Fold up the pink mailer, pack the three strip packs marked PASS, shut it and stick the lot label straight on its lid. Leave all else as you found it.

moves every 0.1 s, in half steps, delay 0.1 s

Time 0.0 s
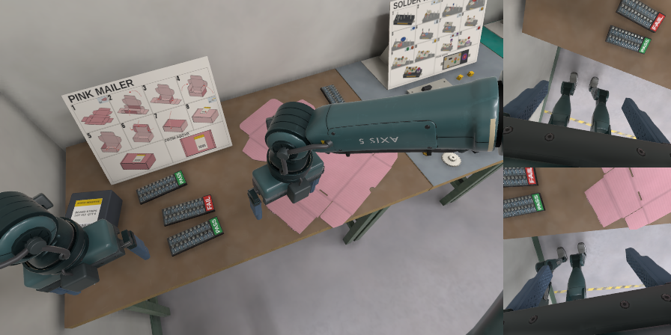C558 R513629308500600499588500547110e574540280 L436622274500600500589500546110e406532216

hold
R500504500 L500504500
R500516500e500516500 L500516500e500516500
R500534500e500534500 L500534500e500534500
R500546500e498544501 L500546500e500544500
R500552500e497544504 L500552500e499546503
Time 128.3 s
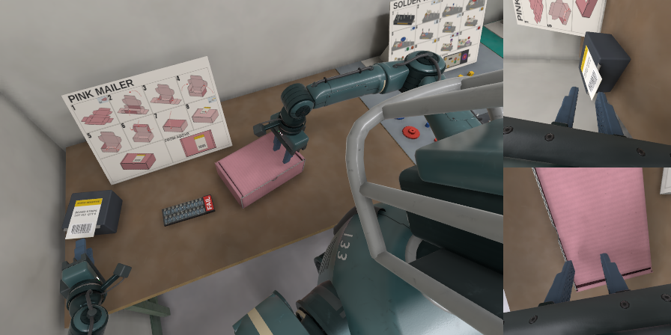C558 R516669365488599500447494584036e595613383 L390665298450530581503594466027e444612194

R486486577493506504500e503494501 L491520509519502501500e483508527
R486490584495508503485 L491522514519502501500e479508534
R483494588496510502500 L490518519516500501500
R482494586494508501485 L487514523512500501500e478510536
R484492585494508501500 L485512524507500501500e480504535
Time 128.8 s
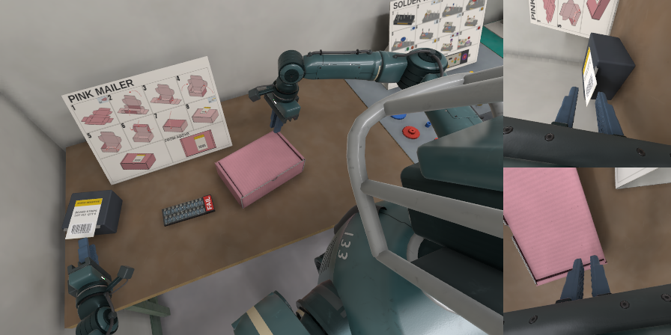C558 R512666388486599495453498588007e595612383 L387671302451516585502598482027e439615201

R484492581496508502500 L484504526507500501497
R489496549 L487504523504500500497
R497498515501502502500 L490504519
L489500517
L491500518
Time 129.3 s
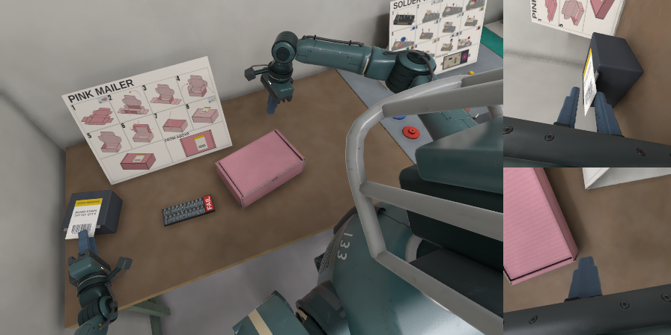C558 R509664402484598493457500590000e589612382 L383673308451512586502599487024e435616210

R499502498 L494502510
hold
hold
L500498500500500500476
hold
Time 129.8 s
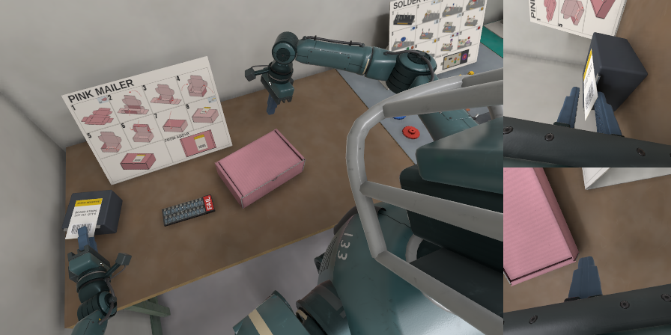C558 R509664402484598493457499590000e589612382 L382673310451513586502599486024e434617212

hold
hold
hold
hold
hold
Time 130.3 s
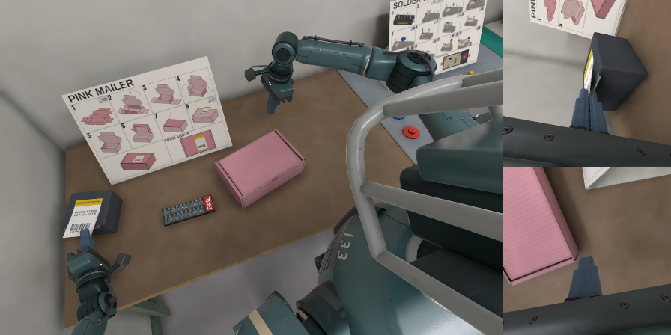C558 R509664402484598493457499590000e589612382 L382672310451513586502599486000e434617212

L500498496
L499496489
L501492484
L503490485
L502490486
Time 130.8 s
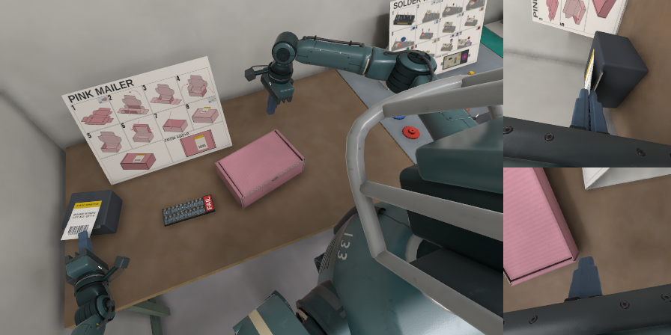C558 R509664402484598493457499590000e589612382 L382671307451513586502599486000e435616210

L501488484
L501482481
L503476480
L504474478
L504472478
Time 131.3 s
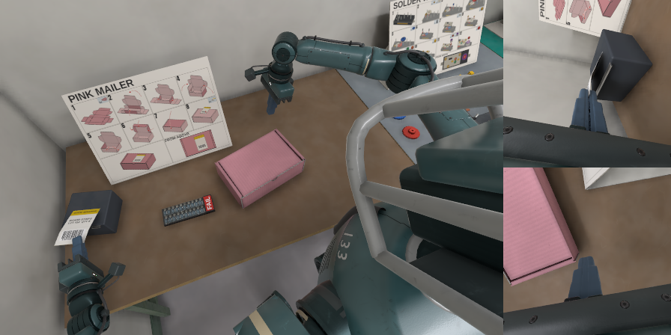C558 R509664402484598493457500590000e589612382 L383666302451513586502599486000e438615203

L505470479
L505472479
L502472478
L503474480
L502484487
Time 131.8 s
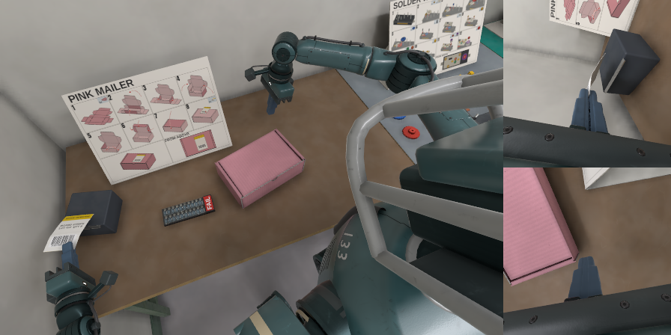C558 R509664402484598493457500590000e589612382 L384658296451513586501599486000e443613195

hold
hold
hold
B499499501
B493495506
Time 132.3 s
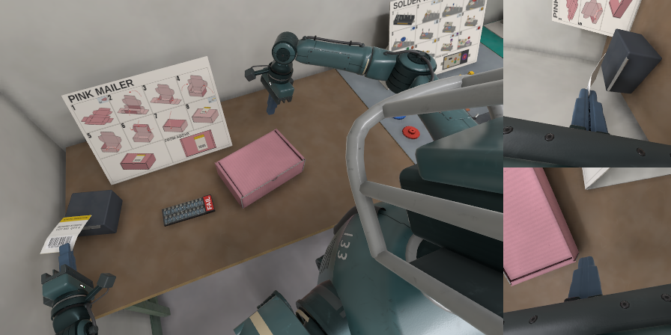C558 R509664402484598493457500590000e589612382 L384657295451513586501599486000e444613193

B482487515
R504498498500500500500 B470479525
B463474531
B460472533
B464474530
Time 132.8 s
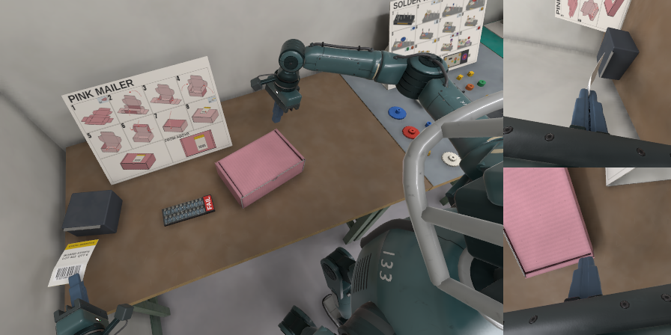C558 R514664391485598492450500586000e595612379 L398657275444512582502599487000e463613180

B471478525
B482487516
hold
hold
hold
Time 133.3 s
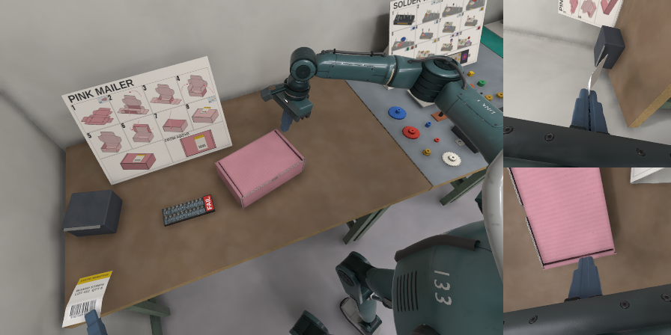C558 R519664384485598491444500583000e601612376 L411657260438512578503599487000e486613168

hold
hold
hold
L527500533500498500500
L554500569500496500500
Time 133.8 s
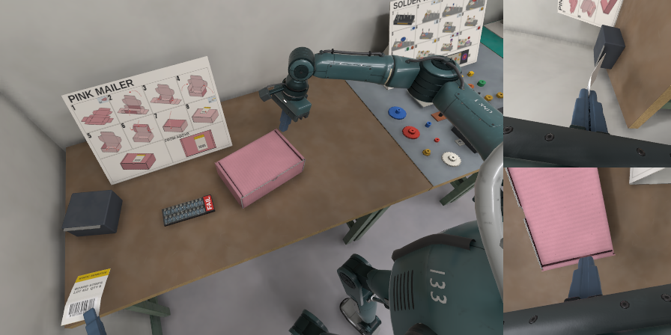C558 R518664384485598491444500583000e601612376 L411657261438512578503599487000e485613168

L563500582499494498500
L562502580499494498500
L562502576499496498500
L563502577500496500500
L561500578500494500500
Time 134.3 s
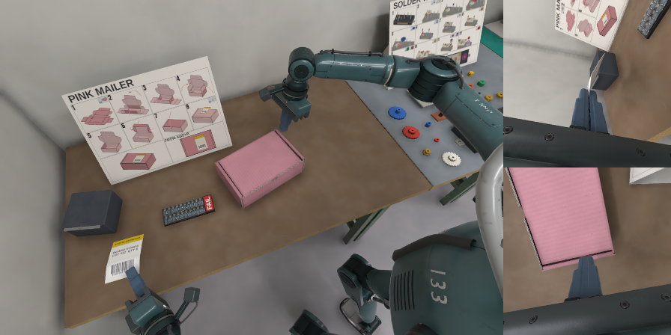C558 R518664384485598491444500583000e601612376 L429657284435513575505599487000e478614176

L562502580e455504578
L564500579499496498500
L564498579500494500500
L563502577
L564500579500496500500
